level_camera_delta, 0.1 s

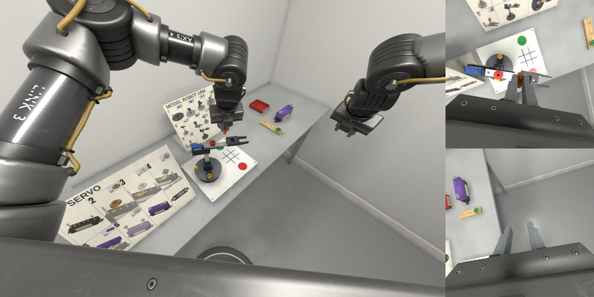R 439 370 395, 38 87 32, 64 0 -77, 32. L 8 403 447, -4 96 28, 99 -1 16, 11. Base. Head 5 50. Camera 726, 0 77 64, 100 0 0

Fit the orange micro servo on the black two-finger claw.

R500500500 L532515499496496503490 B500500500
